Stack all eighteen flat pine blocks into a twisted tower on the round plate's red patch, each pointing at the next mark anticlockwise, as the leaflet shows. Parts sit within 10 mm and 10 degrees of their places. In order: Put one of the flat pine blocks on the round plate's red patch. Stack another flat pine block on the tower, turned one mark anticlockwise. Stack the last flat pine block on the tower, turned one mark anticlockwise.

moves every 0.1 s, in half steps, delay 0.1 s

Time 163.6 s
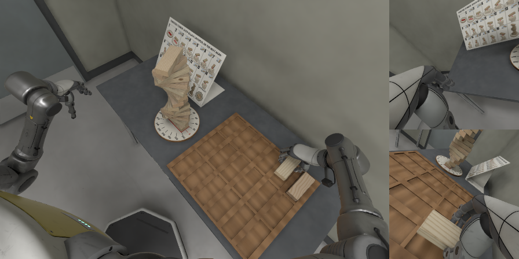C559 R593688325500600500429500570044t514520634i526580635m507580635r489544565e574605239 L382661374500600499489499401104t509510633i525388635m506387635r489387631e340671301

R448400531500484502500t501518497i499491499m499491498r500501497e508454507
R444402532500484502500t501516497i499492499m499492498r500501497e505464512
R442404534500484502500t501515498i499493499e503466518
R438408536500486500500t501514498m500493498r500501499e501470522
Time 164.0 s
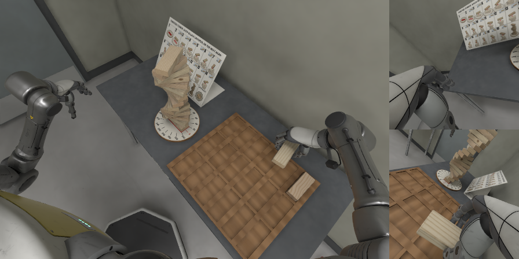C559 R583668332500600500422500562045t513519634i526580636m507581635r489545561e575595240 L382661374500600499489499401104t509510633i525388635m506387635r489387631e340671301

R436410538500486500500t500514498r500501499e500474528
R434412540500484502500t501514498e498472538
R432416538500484502500t501514498
R430416540500486500500t501515498
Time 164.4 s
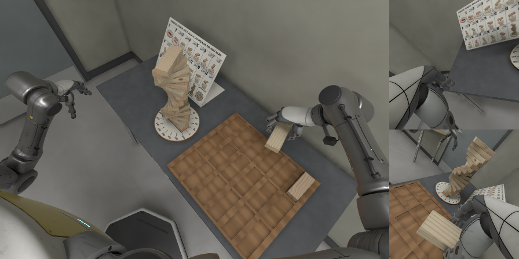C559 R570650340500600500415500553045t513519634i526580636m507580635r489546560e575589246 L382661374500600499489499401104t509510633i525388635m506387635r489387631e340671301

R428418541500486500500t501515497
R424422541500484502500t501515497
R422424541500484502500t501515497
R423426543500486500500t501516498i499492499m500492498
